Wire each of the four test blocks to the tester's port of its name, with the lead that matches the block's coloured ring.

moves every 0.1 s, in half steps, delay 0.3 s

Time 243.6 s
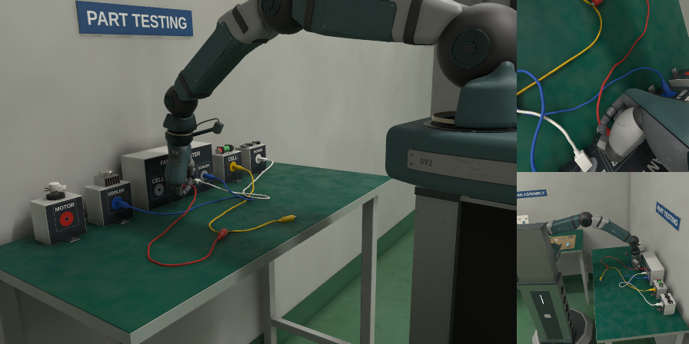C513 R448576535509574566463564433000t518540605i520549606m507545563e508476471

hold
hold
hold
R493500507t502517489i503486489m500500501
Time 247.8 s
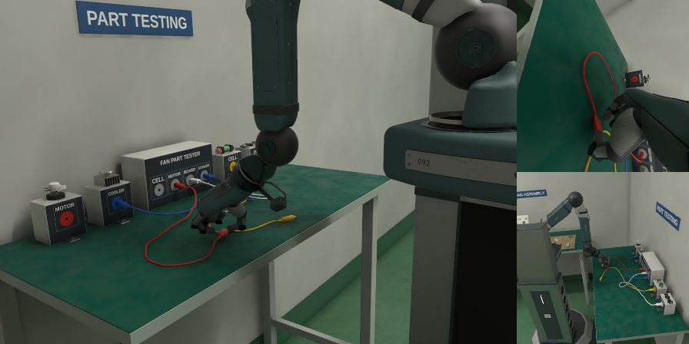C513 R473584475498587550400503491012t517528606i517566607m506543574e510448451

R501504499i499503502
R501504499499500499500i499504502
R501504499i499505503
Rt500498501
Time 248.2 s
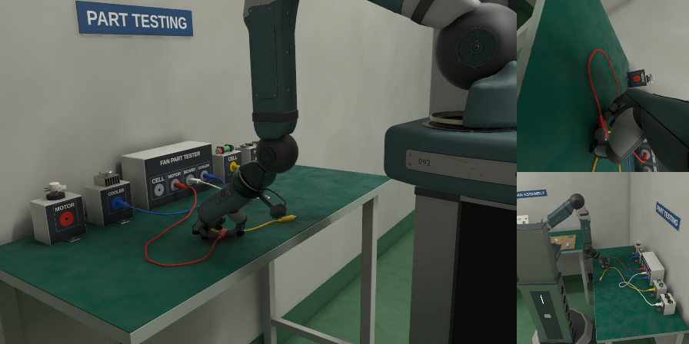C513 R473586475498586550400503491010t517529606i518564606m506544574e509449452

Rt501504500i500498502
Ri500497502
Ri500496501
Rt500503500i500496501
Ri501496501
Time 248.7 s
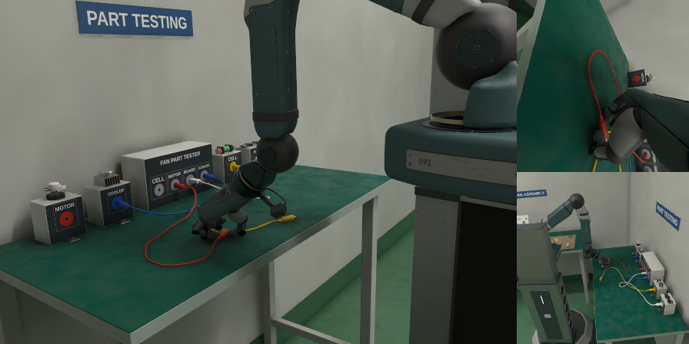C513 R473585475498587550400503491010t517529606i518564607m506544574e509449451

Rt500502500i501496501
Rt500497500i501496501
Ri500498501
Rt500504498i500496498m500500499
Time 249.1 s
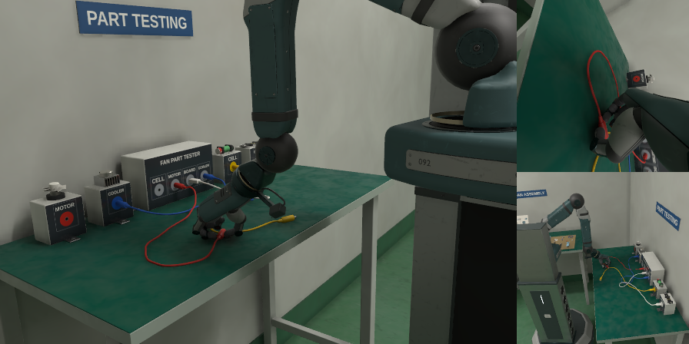C513 R473585475498587550400503491004t518533606i518560607m506544574e509449451

Rt501511495i501492495m500500497
Rt501515493i502488493
Ri502489495m500500497
Rm500500497
